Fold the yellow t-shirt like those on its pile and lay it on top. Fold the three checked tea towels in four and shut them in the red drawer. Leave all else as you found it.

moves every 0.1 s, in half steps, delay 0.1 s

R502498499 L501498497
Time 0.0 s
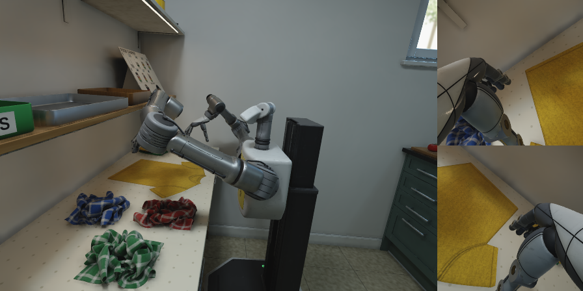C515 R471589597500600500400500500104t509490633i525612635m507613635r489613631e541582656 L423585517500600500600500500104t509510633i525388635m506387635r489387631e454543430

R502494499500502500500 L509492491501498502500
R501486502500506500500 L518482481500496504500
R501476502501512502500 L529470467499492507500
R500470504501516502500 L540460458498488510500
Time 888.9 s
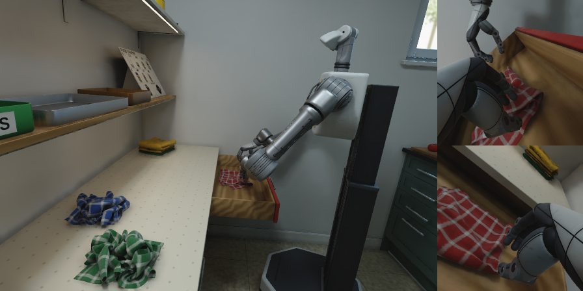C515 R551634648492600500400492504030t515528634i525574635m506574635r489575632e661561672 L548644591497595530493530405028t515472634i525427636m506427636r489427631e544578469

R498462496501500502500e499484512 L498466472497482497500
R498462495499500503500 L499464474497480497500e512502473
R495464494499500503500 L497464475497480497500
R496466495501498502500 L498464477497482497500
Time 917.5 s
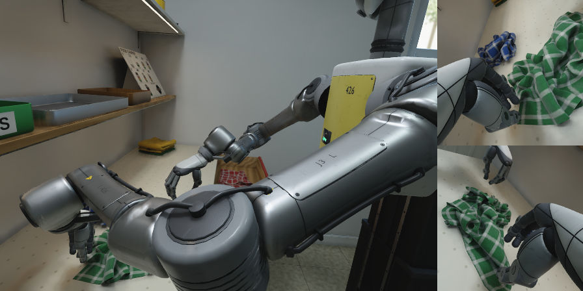C515 R474598434490599495408489462044t514521634i525580636m506581635r489581631e547561523 L422610374499600504529504404010t516463635i525436636m506436636r489436631e500543303

L498506510
L501500502
hold
hold
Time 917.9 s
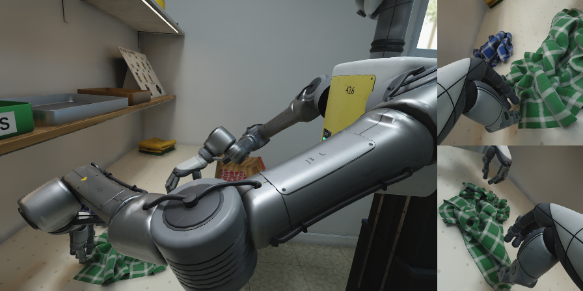C515 R475599434491600497406491466044t514521634i525580636m506581635r489581631e546563521 L420612377499600503526503403010t516463635i525436636m506436636r489436631e498544307

hold
hold
R501498497
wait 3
L504498500500504500500t500503500i500498500m500497500r500497500
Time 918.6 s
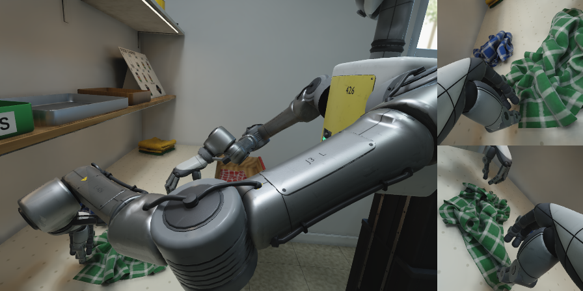C515 R474599434491600497406491466044t514521634i525580636m506581635r489581631e546563521 L420612377499600503526503403010t516463635i525436636m506436636r489436631e498544307

L506502504500506500500t499506500i500494500m500494500r500494500
L508504507502508499500t499509500i500491500m500491500r500491500
L510506508500512500500t498510500i500489500m500489500r500490500
L511508510500514500500t498511500i500489500m500489500r500489500
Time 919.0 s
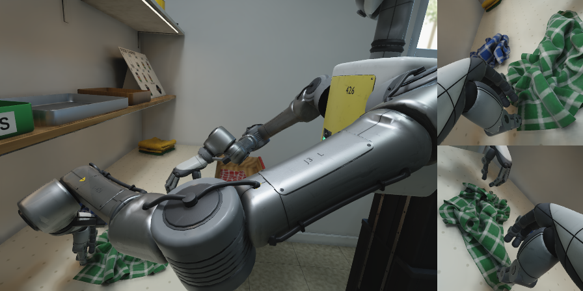C515 R474599434491600497406491466044t514521634i525580636m506581635r489581631e546563521 L421613378500600504521504402025t515470635i525429636m506429636r489428631e498544309

L509510511501514502500
L508512507500514500500
L507512506500514500500
L507510506500510500500
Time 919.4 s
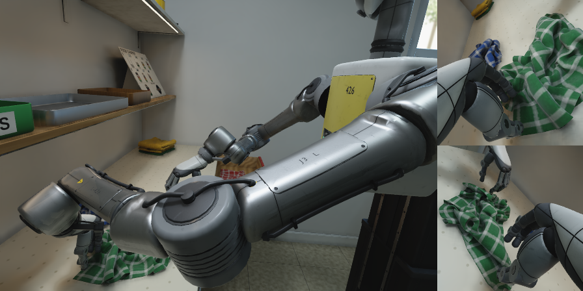C515 R474599434491600497406491466044t514521634i525580636m506581635r489581631e546563521 L422616380500600504510504401043t514479635i525420636m506420636r489419631e497545313

L507512506500506500500
L506514504500506500500
L506514504
L503512501500502500500
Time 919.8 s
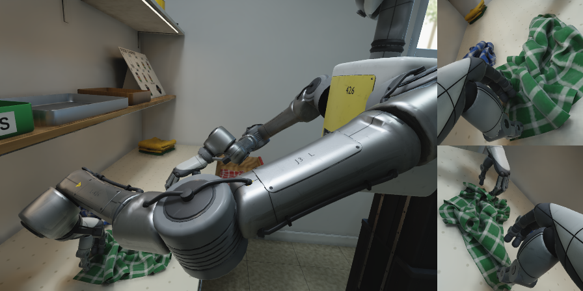C515 R474599434491600497406491466044t514521634i525580636m506581635r489581631e546563521 L423620381500600504504504400043t514479635i525420636m506420636r489419631e497546317

L503512501500502500500
L504508500
L504504500
hold
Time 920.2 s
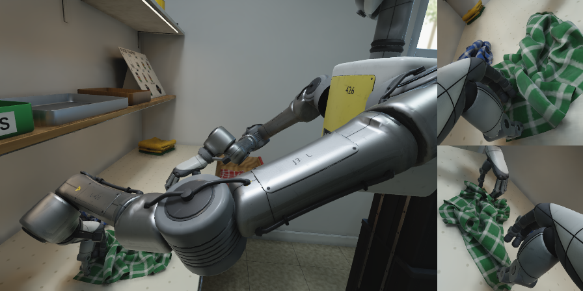C515 R474599434491600497406491466044t514521634i525580636m506581635r489581631e546563521 L423622382500600504503504400043t514479635i525420636m506420636r489419631e497547319

hold
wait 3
L504504498
L502510499
L502514499
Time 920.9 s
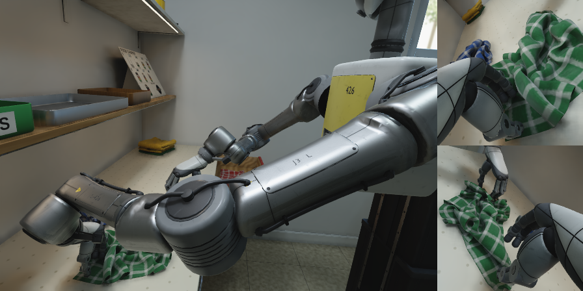C515 R474599434491600497406491466044t514521634i525580636m506581635r489581631e546563521 L423623381500600504503504400043t514479635i525420636m506420636r489419631e497548320

L503514501m500500499
L504512498
L504502500
L504502498500502500500t500499500
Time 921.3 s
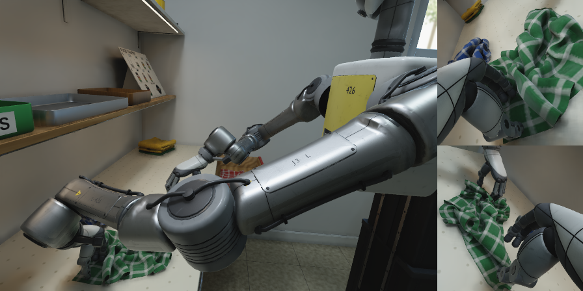C515 R475599434491600497406491466044t514521634i525580636m506581635r489581631e546563521 L423625382500600504503504400043t514479634i525420636m506420635r489419631e497548322

Lm500500501
hold
hold
Lt500499499
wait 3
Li500502500m500502500r500502500
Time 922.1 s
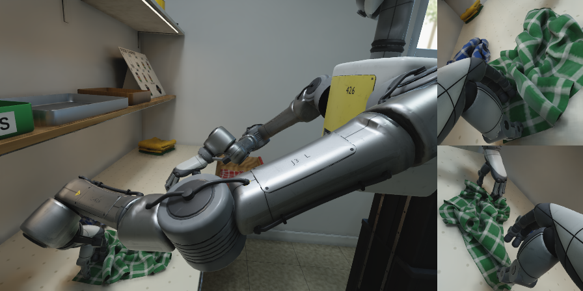C515 R474599434491600497406491466044t514521634i525580636m506581635r489581631e546563521 L423625381500600504503504400043t514479634i525420636m506420635r489419631e497548322

Lt501496501i500506500m500505500r500505500
Lt501492501i500509500m500509500r500508500
Lt502489501i500511500m500511500r500510500
Lt501494500i500511500m500511500r500511500
L503504501t500500499i500506500m500506500r500511500
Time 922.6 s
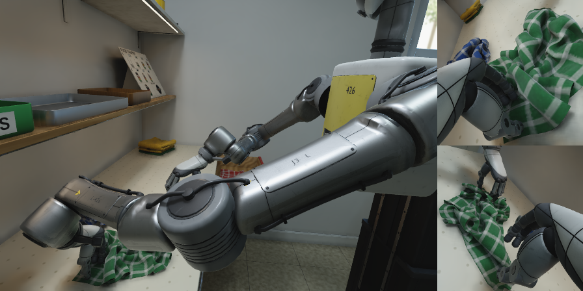C515 R474599434491600497406491466044t514521634i525580636m506581635r489581631e546563521 L423625381500600504503504400032t514477635i525428636m506428636r489427631e497548322

Li500506500m500506500r500505500
Lt501487498i499504499m500502499r500505500
L504502498t503471493i498511495m500505497
Lt505460486i497517492m500509495
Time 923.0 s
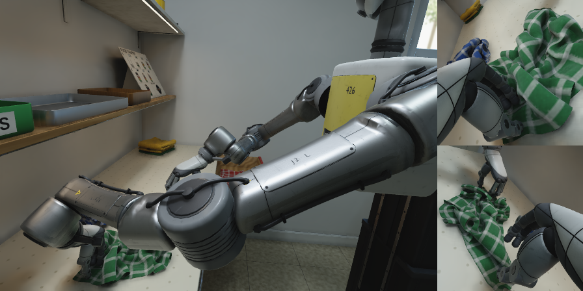C515 R474599434491600497406491466044t514521634i525580636m506581635r489581631e546563521 L423625382500600504502504400023t514476634i525437636m506435635r489436632e497548322

L505502496t504466485i498517492m500510496r500503500
Lt502474487
Lt502474488i498517493m499507498r500503500
Lt502475488m499508497r500503500
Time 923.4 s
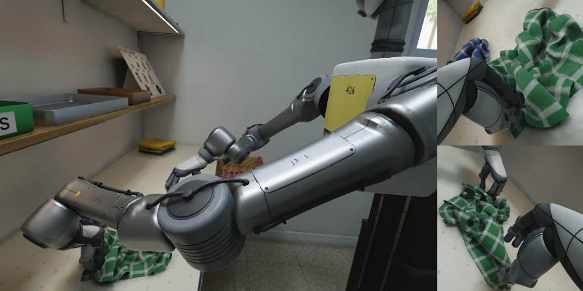C515 R474599434491600497406491466044t514521634i525580636m506581635r489581631e546563521 L423626382500600504502504400000t518456631i525442633m507440633r489440632e497549322

L504502498t502477489i495516494m499509497r500503500
L504504498t502480491i494512495m500509497r500504499
Lt501484494i495510496m500507498
Lt500488496i498510496m500504499
